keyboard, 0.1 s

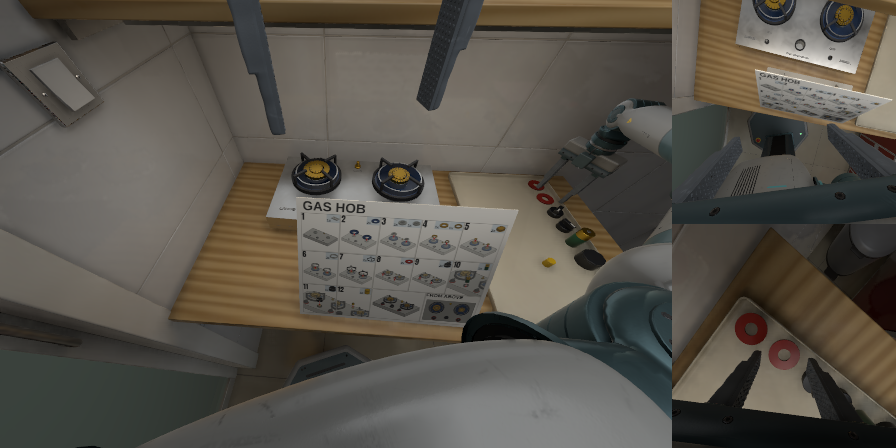R 730 542 539, 0 100 0, 45 0 -89, 68. L 18 90 197, 1 100 0, 96 -1 27, 128. Base. Camera 585, 0 80 60, 100 0 0

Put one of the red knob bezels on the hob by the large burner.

R> f4
